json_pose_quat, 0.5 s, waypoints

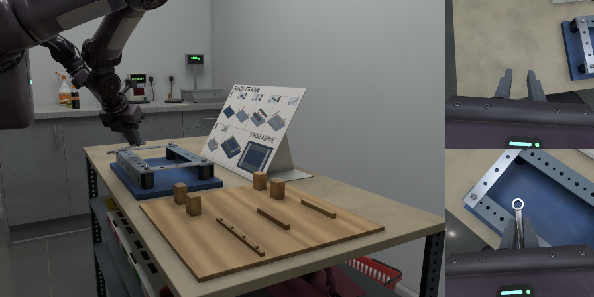R 391 55 115, 42 38 -82, 67 -74 0, 12. L 362 429 215, 56 -11 -82, -20 -98 0, 24. Base. Camera 148 -998 309, 44 87 -20, 89 -45 -1
{"right": {"position": [0.391, 0.055, 0.115], "rotation": [0.105, -0.891, -0.345, -0.277], "gripper": 0.012}, "left": {"position": [0.362, 0.429, 0.215], "rotation": [0.030, 0.950, -0.095, 0.297], "gripper": 0.024}, "base": [0.000, 0.000, 0.000]}

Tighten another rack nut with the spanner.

{"right": {"position": [0.394, 0.109, 0.114], "rotation": [0.191, -0.739, -0.604, -0.232], "gripper": 0.000}, "left": {"position": [0.361, 0.429, 0.215], "rotation": [0.030, 0.950, -0.095, 0.298]}}
